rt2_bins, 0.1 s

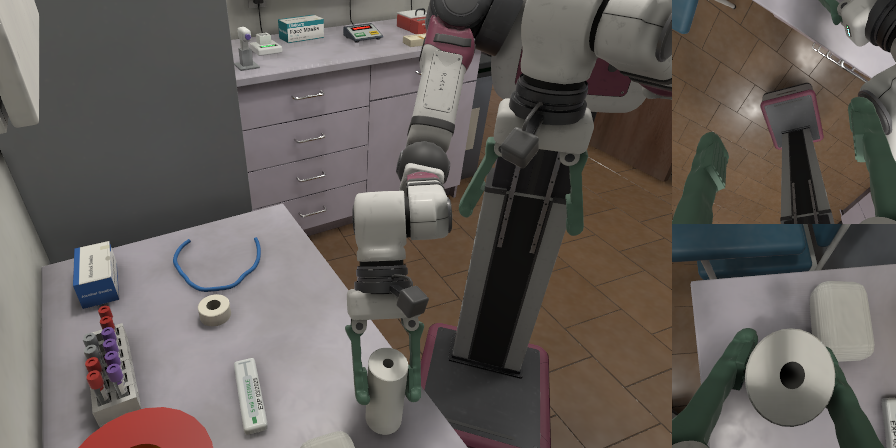R 649 -179 973, 57 23 -79, 38 -93 0, 45. L 524 -69 1177, 0 0 -100, 0 -100 0, 100. Camera 1023 -117 1484, -77 -26 -58, -32 95 -1

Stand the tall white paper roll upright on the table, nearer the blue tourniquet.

0 117 114 131 128 128 119 147 128 128 128 128 128 128 0
